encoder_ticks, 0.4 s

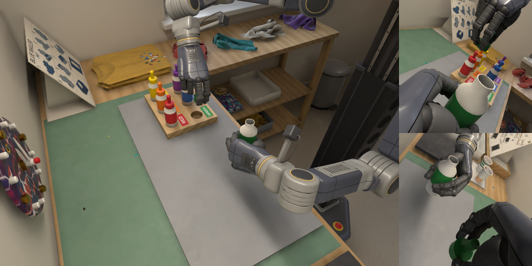R joints 41 91 -81 77 113 -70 -43, 540 -116 267, 0 0 -100, 23 97 0, 24, tips 15 26 124, 25 64 125, 5 64 125, -10 43 56, -22 42 51. L joints 18 36 -19 73 82 -96 0, 474 34 207, -59 -67 -44, -75 66 0, 19, tips 15 -28 124, 23 -61 125, 7 -64 124, -10 -43 56, -22 -41 51. Torso joints 630. Base. Camera 805 423 731, -31 -63 -71, -89 45 -1
2509,3081,1122,2919,3334,1248,1558,24,15,26,124,25,64,125,5,64,125,-10,43,56,-22,42,51,2251,2461,1827,2884,2978,958,2051,19,15,-28,124,23,-61,125,7,-64,124,-10,-43,56,-22,-41,51,630,0,0,2048

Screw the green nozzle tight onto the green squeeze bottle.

2480,3098,1191,2896,3462,990,1261,9,18,59,111,21,46,119,5,50,118,-10,43,56,-22,42,50,2125,2444,1811,2875,2968,1052,2063,4,16,-37,122,22,-55,124,6,-59,122,-11,-43,56,-21,-41,51,630,0,0,2048
